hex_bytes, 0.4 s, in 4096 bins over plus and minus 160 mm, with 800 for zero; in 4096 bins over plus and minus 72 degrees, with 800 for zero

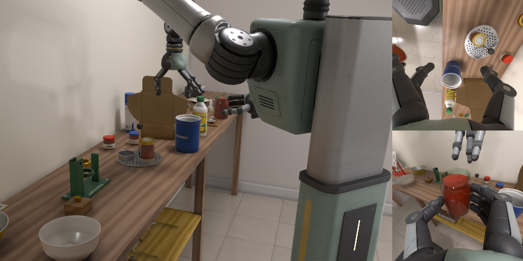R 114 365 1461, -96 20 -19, -20 -1 98, 47, tips 0 -34 144, 23 31 147, 0 31 146, -23 31 146. L -69 317 1489, 0 100 0, -97 0 23, 93, tips 0 56 145, 23 -103 129, 0 -55 147, -23 -102 129. Base. Camera 590, 1 29 96, 100 -4 0

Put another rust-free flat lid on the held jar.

8017FE7FE800800800BD58008008008008008008008008008008008008017FD7FE800800800423800800800800800800800800800800800800BB13DD801
